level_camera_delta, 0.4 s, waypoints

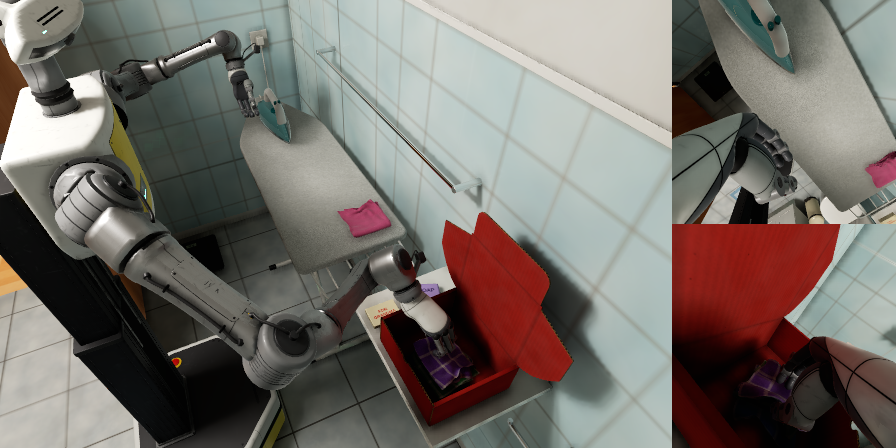R 190 925 536, 12 99 -3, 63 -11 -77, 27, tips 15 29 134, 25 72 135, 6 72 135, -11 73 131. L -327 738 1343, 36 38 -86, 15 -93 -34, 22, tips 15 -31 134, 25 -69 136, 7 -70 135, -11 -70 131. Base. Camera 999, -4 70 71, 100 6 0

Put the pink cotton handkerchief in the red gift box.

R494458505504492508509t500496500i500504500m500504500r500504500 L500500500500500500501t500500500 B500500500
